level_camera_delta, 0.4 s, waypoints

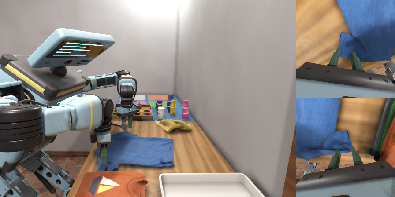R -168 403 706, 1 100 -1, 33 -1 -94, 33. L -111 406 1061, 0 100 0, -71 0 -71, 33. Base. Camera 455, 0 22 98, 100 -2 0

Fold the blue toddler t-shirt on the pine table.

R509525508 L502524502 B500500500
